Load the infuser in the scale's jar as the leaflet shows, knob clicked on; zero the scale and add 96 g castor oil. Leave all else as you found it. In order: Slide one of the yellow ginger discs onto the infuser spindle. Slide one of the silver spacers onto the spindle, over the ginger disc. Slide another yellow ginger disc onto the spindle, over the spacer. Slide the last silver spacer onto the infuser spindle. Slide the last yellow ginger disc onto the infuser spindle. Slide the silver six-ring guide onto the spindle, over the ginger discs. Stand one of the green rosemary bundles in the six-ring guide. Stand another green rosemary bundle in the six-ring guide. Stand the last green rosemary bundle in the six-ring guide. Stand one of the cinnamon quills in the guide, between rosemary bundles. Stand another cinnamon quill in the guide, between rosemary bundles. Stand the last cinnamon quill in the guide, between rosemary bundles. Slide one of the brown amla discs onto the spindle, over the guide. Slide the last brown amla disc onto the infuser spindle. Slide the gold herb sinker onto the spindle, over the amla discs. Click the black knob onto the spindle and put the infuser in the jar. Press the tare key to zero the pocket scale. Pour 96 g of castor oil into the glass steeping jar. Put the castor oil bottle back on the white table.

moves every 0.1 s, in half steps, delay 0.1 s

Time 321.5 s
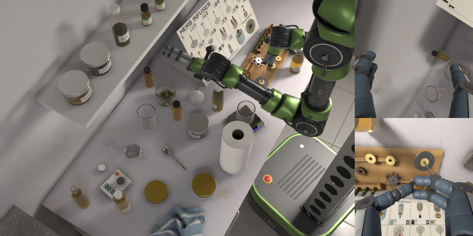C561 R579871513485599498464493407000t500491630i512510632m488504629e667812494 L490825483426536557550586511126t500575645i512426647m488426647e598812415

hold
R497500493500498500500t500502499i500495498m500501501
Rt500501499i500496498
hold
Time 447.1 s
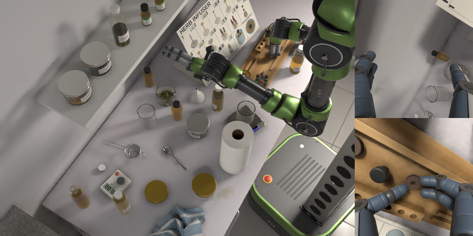C561 R591898551500600500506500400020t500481629i512518631m488518630e665812497 L490825483426536557550586511126t500575645i512426647m488426647e598812415

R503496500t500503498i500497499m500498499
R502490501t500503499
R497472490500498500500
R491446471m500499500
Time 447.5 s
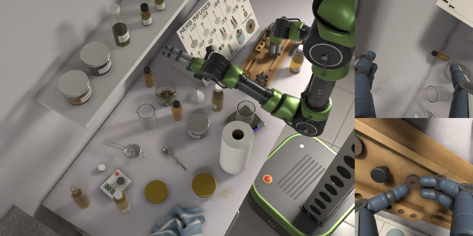C561 R591897551500600500506500400016t500484628i512516630m488516629e665812497 L490825483426536557550586511126t500575645i512426647m488426647e598812415

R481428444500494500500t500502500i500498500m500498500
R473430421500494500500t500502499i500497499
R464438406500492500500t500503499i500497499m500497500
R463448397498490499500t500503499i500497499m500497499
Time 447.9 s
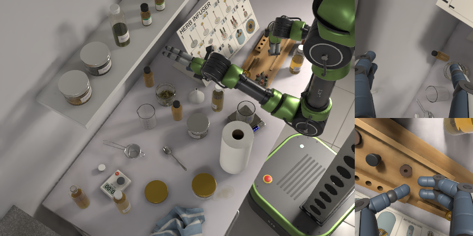C561 R588887542500600501509501400012t500486627i512514629m488514629e668812495 L490825483426536557550586511126t500575645i512426647m488426647e598812415

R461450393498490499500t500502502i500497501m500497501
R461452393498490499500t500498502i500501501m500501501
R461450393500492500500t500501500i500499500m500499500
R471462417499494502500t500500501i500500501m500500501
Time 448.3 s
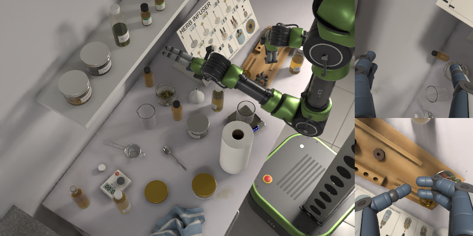C561 R581879525500600501514501401009t500487629i512512630m488513630e669812494 L490825483426536557550586511126t500575645i512426647m488426647e598812415

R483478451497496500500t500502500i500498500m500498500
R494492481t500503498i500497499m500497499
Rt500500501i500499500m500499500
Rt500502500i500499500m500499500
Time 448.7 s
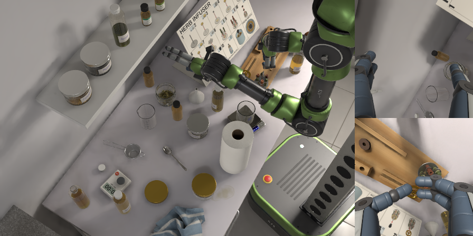C561 R578875517500600500516500401004t500489628i512510630m488511630e667812494 L490825483426536557550586511126t500575645i512426647m488426647e598812415

Rt500499501i500500501m500500501
R505494506500508500500t500498500i500501500m500501500
R510486520500520500500t500494501i500505501m500505501
R517484532500534500500t500490501i500510501m500509501
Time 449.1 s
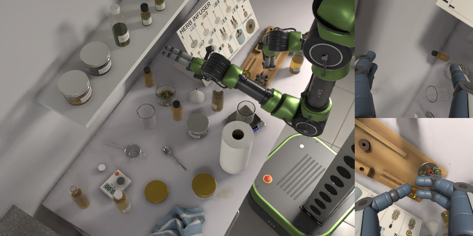C561 R578875517500600500514500401006t500488629i512511630m488511630e667812494 L490825483426536557550586511126t500575645i512426647m488426647e598812415

R520488541500542500500t500491500i500510500m500510500
R520494544500546500500t500494500i500507500
R522496545500548500500
R522498545501548498500
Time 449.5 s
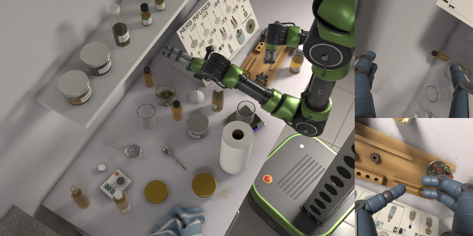C561 R581873524500600499491499400026t500478629i512521631m488521630e665812495 L490825483426536557550586511126t500575645i512426647m488426647e598812415

R522498545501548498500
R522500545501548498500
R522498545502548501500
R522500545502548501500
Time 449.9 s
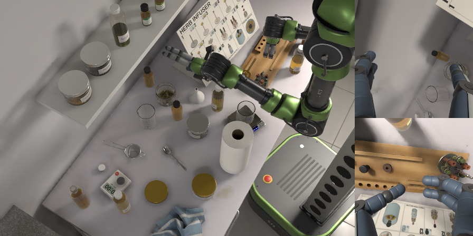C561 R584873531500600500465500406027t500478629i512521631m488522630e662811496 L490825483426536557550586511126t500575645i512426647m488426647e598812415

R522498545500548500500
R520498544500548500500
R522498545500548500500
R522500545501548498500
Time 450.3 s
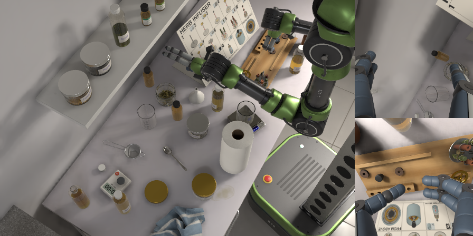C561 R587873539500600500441499420027t500478629i512521631m488522630e660811498 L490825483426536557550586511126t500575645i512426647m488426647e598812415

R522502545501546498500
R520520541500542500500
R517556534500536500500
R512586524500526500500
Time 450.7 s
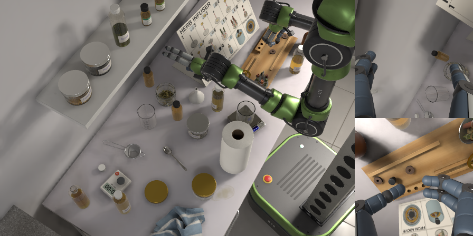C561 R591875546500600500422500437027t500478629i512521631m488522630e656810500 L490825483426536557550586511126t500575645i512426647m488426647e598812415

R508604513
R505590504
R503556500
hold
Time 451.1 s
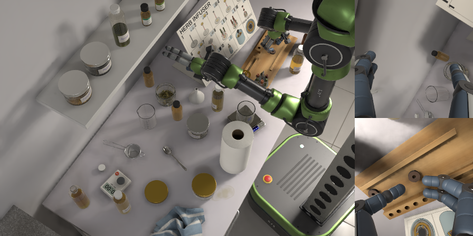C561 R592890549500600500417500444027t500478629i512521631m488522630e652809503 L490825483426536557550586511126t500575645i512426647m488426647e598812415

hold
hold
hold
R500512500
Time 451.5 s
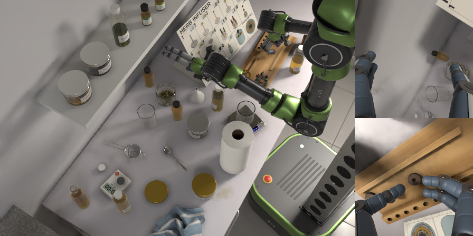C561 R592892548500600500417500444027t500478629i512521631m488522630e651809503 L490825483426536557550586511126t500575645i512426647m488426647e598812415

R500526500
R500534500500502500500
R501534498
R501524498
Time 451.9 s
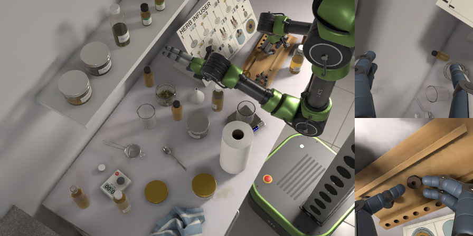C561 R591896548500600500417500445027t500478629i512521631m488522630e650809504 L490825483426536557550586511126t500575645i512426647m488426647e598812415

hold
hold
hold
Rt500504500i500496500m500496500
Ri500495500m500495500
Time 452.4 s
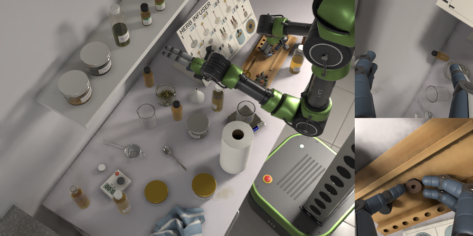C561 R591898548500600500416500445027t500478629i512521631m488522630e649809505 L490825483426536557550586511126t500575645i512426647m488426647e598812415

Rt500505500i500495500
Rt500504500i500495500m500495500
Rt500504501i500495500m500495500
Rt500499500i500500499m500498500
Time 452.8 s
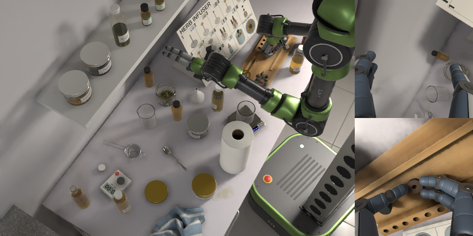C561 R591898548500600500416500445017t500482629i512517631m488517630e649809505 L490825483426536557550586511126t500575645i512426647m488426647e598812415

Rt500503498i500497498m500498498
Rt500508495i500494496m500495496
Rt500511494i500492496m500493496
R503494500
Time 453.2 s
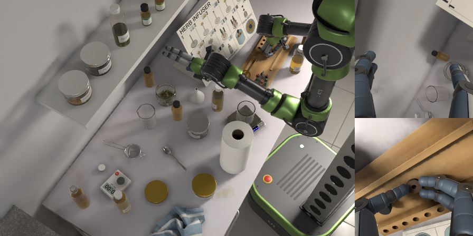C561 R591898548500600500416500445014t500485627i512516630m488516630e649809505 L490825483426536557550586511126t500575645i512426647m488426647e598812415

R503484500i500491496m500492497
R503448500
R501408498500498500500
R499380492500496500500
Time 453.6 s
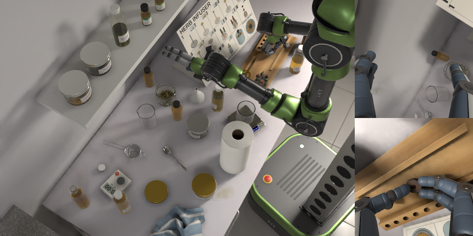C561 R591894548500600500416500445013t500485628i512515630m488515630e650809504 L489825483426536557550586511126t500575645i512426647m488426647e598812415

R494374481500490500500
R488404459501478498500
R480438439501466498500
R473472424502458497500
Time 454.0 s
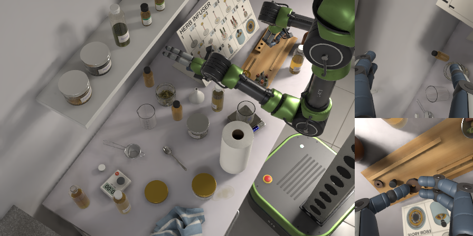C561 R590875545500600500421500439013t500485628i512515630m488515630e655810501 L490825483426536557550586511126t500575645i512426647m488426647e598812415

R469486416504454498500
R470494415504452498500
R470494415503452500500
R469494416501452498500
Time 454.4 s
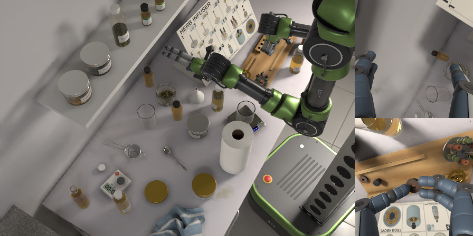C561 R585873531501600503439503421013t500485628i512515630m488515630e657811497 L489825483426536557550586511126t500575645i512426647m488426647e598812415

R469496416501452498500
R469496416501452498500
R470496415503452500500
R471500417503454500500
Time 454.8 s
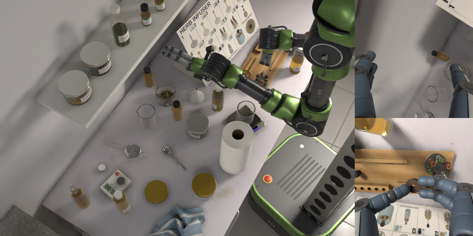C561 R580872518502600505463505407013t500485628i512515630m488515630e658811495 L490825483426536557550586511126t500575645i512426647m488426647e598812415

R474504423503458500500
R484504447500470500500
R491502471
Rt500509495i500493497
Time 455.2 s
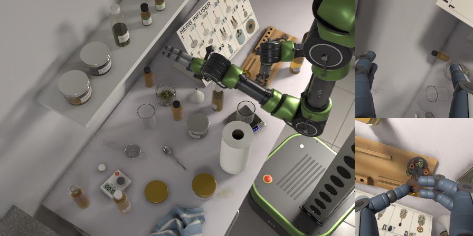C561 R575873506501600506484507401013t500485628i512515630m488515630e658811493 L489825483426536557550586511126t500575645i512426647m488426647e598812415

hold
hold
R504504501498500499500
R506510499
R506518499498500499500
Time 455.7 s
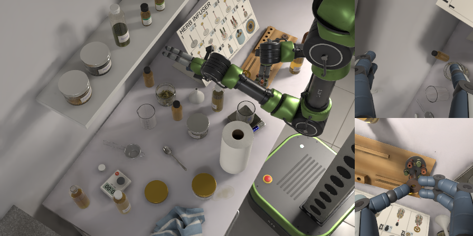C561 R575873506501600506485506401013t500485628i512515631m488515631e658811493 L489825483426536557550586511126t500575645i512426647m488426647e598812415

R503522500
R503528500
R503534500
R503540500
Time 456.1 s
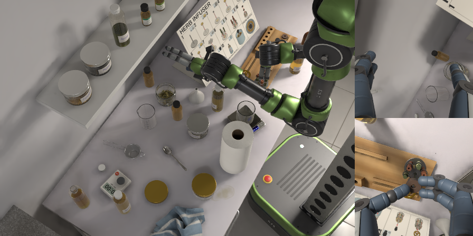C561 R575877506502600505486505401013t500485628i512515631m488515631e657811493 L490825483426536557550586511126t500575645i512426647m488426647e598812415

R503544500
R501534498
hold
hold
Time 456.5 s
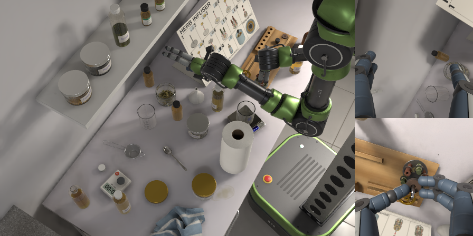C561 R575883506502600505485505401013t500485628i512515631m488515631e656811493 L489825483426536557550586511126t500575645i512426647m488426647e598812415

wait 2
Rt500505497i500496498m500496498
Rt500499500i500499500m500499500
Rt500498500i500502500m500502500
Rt500497500i500503500m500503500
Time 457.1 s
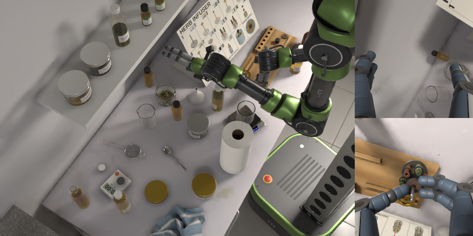C561 R575884506501600505485505401013t500485628i512515631m488515631e656811493 L490825483426536557550586511126t500575645i512426647m488426647e598812415

Rt500495501i500507500m500507500
Rt500495501i500505500
Rt500496501
hold
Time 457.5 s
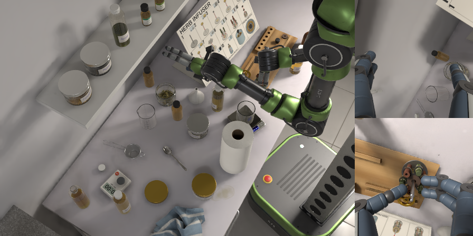C561 R575884506501600505485505401023t500480628i512520631m488520631e656811493 L489825483426536557550586511126t500575645i512426647m488426647e598812415

R502474501t500498501
R500432503
R493408510495504506500
R480418520489510515500
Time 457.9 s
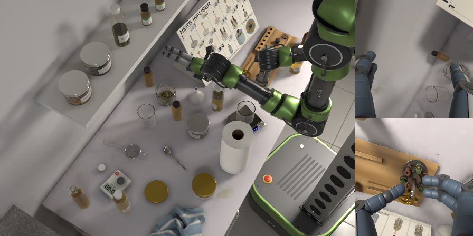C561 R575881506501600505485505401027t500478629i512521631m488522631e657811493 L489825483426536557550586511126t500575645i512426647m488426647e598812415

R469460532485520524500
R462508539482526529500
R466538540483534527500
R474544536486540519500
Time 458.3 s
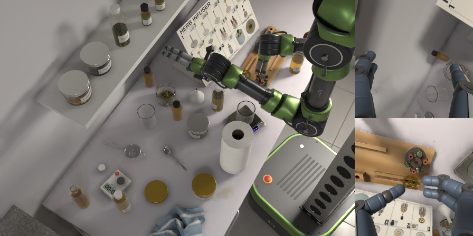C561 R571872510491600498477496403027t500477629i512521631m488522631e658811494 L490825483426536557550586511126t500575645i512426647m488426647e598812415

R485536528489546515500
R491528523493548510500
R496522519495550506500
R500518517495550504500
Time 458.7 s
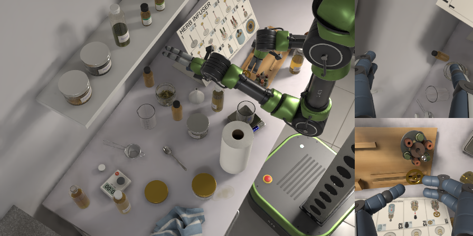C561 R567878515480598495455486412027t500477629i512521631m488522631e655811495 L489825483426536557550586511126t500575645i512426647m488426647e598812415

R500514517496550502500
R503514517494550501500
R506512516496550499500
R505510513496550499500
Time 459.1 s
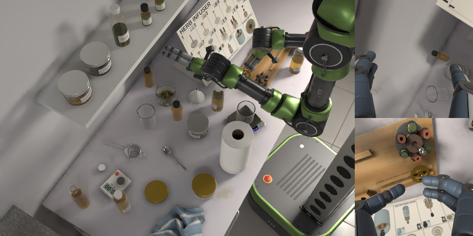C561 R566881518477597498432483428027t500477629i512521631m488522631e652810496 L490825483426536557550586511126t500575645i512426647m488426647e598812415

R506510512497550498500
R506510512496550499500
R505508513496550499500
R508506513494550498500
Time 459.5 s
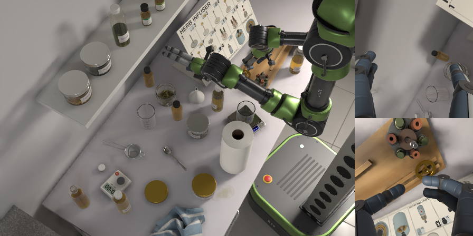C561 R567883520478598502415482451027t500477629i512521631m488522631e648809498 L489825483426536557550586511126t500575645i512426647m488426647e598812415

R508506513495550496500
R508506513495550496500
R508506513497550498500
R509506511496550499500
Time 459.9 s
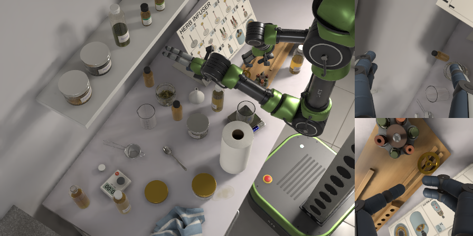C561 R568885523480598506404482478027t500477629i512521631m488522631e645808499 L490825483426536557550586511126t500575645i512426647m488426647e598812415

R509504511496550499500
R509504511496548499500
R509506514496548499500
R511506515494550498500
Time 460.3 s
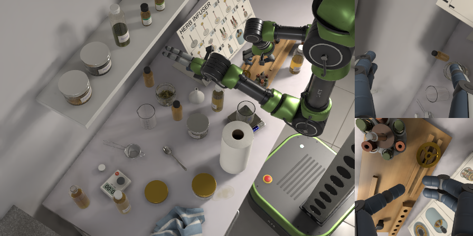C561 R569886525483598509402482506027t500477629i512521631m488522631e643807501 L490825483426536557550586511126t500575645i512426647m488426647e598812415

R513506517494550498500
R513504517496550499500
R514504518496550499500
R515504521496550499500
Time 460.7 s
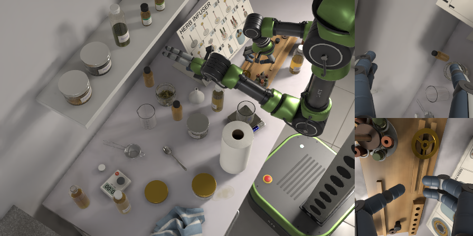C561 R570887527487599510407484534027t500477629i512521631m488522631e641807503 L489825483426536557550586511126t500575645i512426647m488426647e598812415

R518506523496550499500
R519504526496550499500
R523504526496550499500
R525504528496550499500
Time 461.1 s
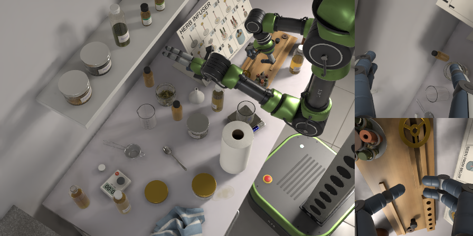C561 R573888531490599511420486559027t500477629i512521631m488522631e642807505 L490825483426536557550586511126t500575645i512426647m488426647e598812415

R528504530494550501500
R528504533493548500500
R532504538493548500500
R535504540494550498500
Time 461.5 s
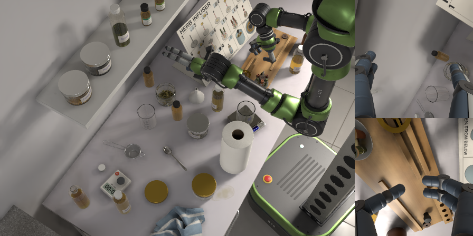C561 R577889536494599510440488579027t500477629i512521631m488522631e644807507 L490825483426536557550586511126t500575645i512426647m488426647e598812415

R542502545496550499500
R545502550496550499500
R551500556494550501500
R558500564493550500500
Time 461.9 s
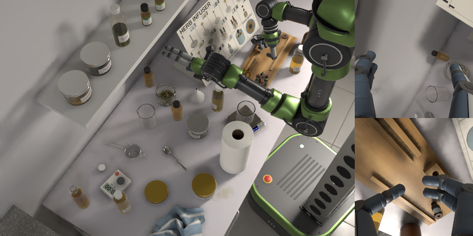C561 R583889543497600508465491593027t500477629i512521631m488522631e648808509 L490825483426536557550586511126t500575645i512426647m488426647e598812415

R564500568493548500500
R568500573493548500500
R570500575493548500500
R570498575493550500500
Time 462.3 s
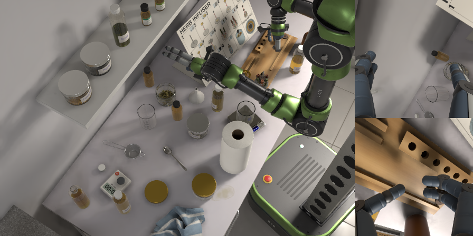C561 R593890554499600505492495600027t500477629i512521631m488522631e652808512 L490825483426536557550586511126t500575645i512426647m488426647e598812415

R568504573496548499500
R564510568496544499500
R552514555498534499500
R532510531498522499500
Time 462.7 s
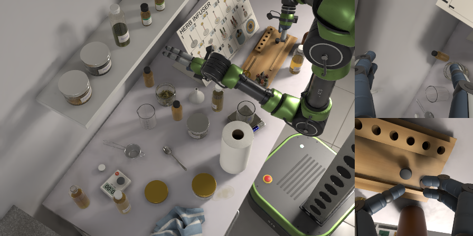C561 R604890566500600501519499598027t500477629i512521631m488522631e655808516 L490825483426536557550586511126t500575645i512426647m488426647e598812415

hold
R503500502
hold
hold
